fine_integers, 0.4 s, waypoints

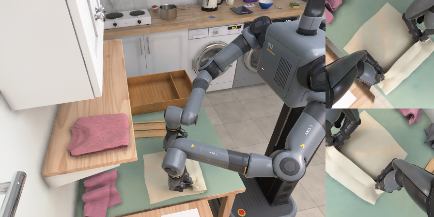R 525 41 851, -56 -4 -82, 82 7 -57, 0, tips 16 38 125, 24 50 125, 6 49 125, -14 43 56. L 529 211 854, -71 -2 -70, -69 19 69, 0, tips 17 -38 123, 24 -51 125, 6 -49 125, -14 -42 56. Base. Camera 681 720 1699, -9 -76 -64, -99 16 -5
52531,4147,85052,-18004,-19663,6057,0,1575,3790,12453,2371,4988,12468,560,4877,12482,-1354,4254,5622,52879,21140,85419,15603,-18857,-6314,0,1662,-3828,12332,2378,-5070,12502,560,-4891,12467,-1353,-4247,5623,0,0,0

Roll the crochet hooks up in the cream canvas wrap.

53062,4225,84920,-18003,-19670,6045,0,2026,6830,11173,2281,3397,11805,560,3588,11710,-1339,4226,5642,53231,21145,85244,15808,-19151,-6011,55,2035,-6424,11180,2277,-3452,11796,560,-3696,11754,-1326,-4132,5783,-1,0,4
